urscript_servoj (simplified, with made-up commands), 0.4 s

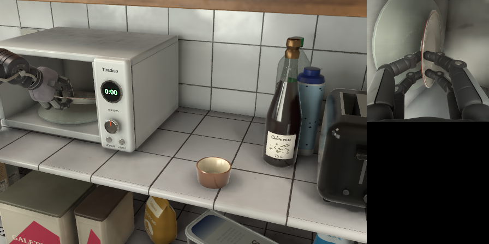R joints -57 42 47 14 -37 -17, 440 660 101, 32 75 -58, 22 54 81, 0, tips 18 -13 144, 18 0 144, -18 1 145, -18 -11 144. Torso joints 724. Camera 678 -406 478, 10 91 -41, 99 -11 1
servoj([-0.9908, 0.042, 0.047, 0.2439, -0.6421, -0.3036])
rq_move(255)
set_thumb([0.018, -0.013, 0.144])
set_index([0.018, 0.000, 0.144])
set_middle([-0.018, 0.001, 0.145])
set_ring([-0.018, -0.011, 0.144])
set_torso([0.724])

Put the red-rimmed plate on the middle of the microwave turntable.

servoj([-0.9946, 0.049, 0.054, 0.2032, -0.7236, -0.2682])
set_thumb([0.018, 0.011, 0.132])
set_index([0.018, -0.042, 0.102])
set_middle([-0.018, -0.041, 0.100])
set_ring([-0.017, 0.026, 0.120])
